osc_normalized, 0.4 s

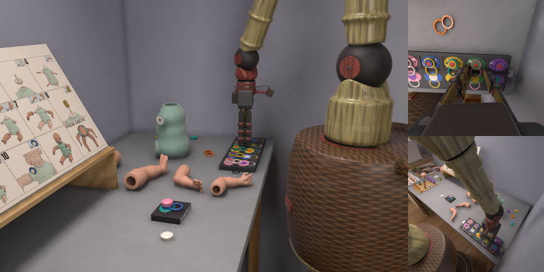R 274 -335 38, 0 1 -100, -21 -98 -1, 39. Base. Camera 460 936 437, -3 -96 -29, -100 4 -1

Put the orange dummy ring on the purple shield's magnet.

[-0.004, 0.002, 0.022, 0.000, 0.000, 0.000, 0.42, 0.000, 0.000, 0.000]
